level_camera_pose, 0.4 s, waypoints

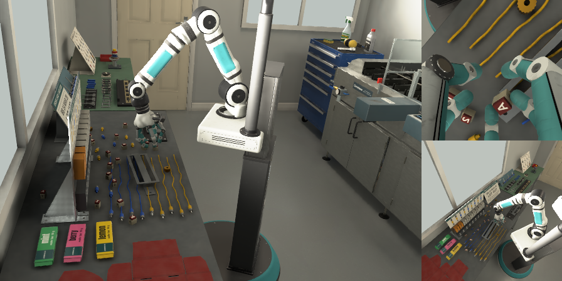R -198 790 1623, 28 96 1, -96 28 -10, 47, tips 0 -32 146, 30 -10 147, 19 26 146, -19 25 146, -31 -10 147. Base. Camera 883, 4 42 90, 100 -8 0
R451698656528596501404528490047t500500500i500500500m500500500r500500500l500500500 B500500500

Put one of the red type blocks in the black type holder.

R445698688523596516422528443046t500500499m498500500r502501500l501500499
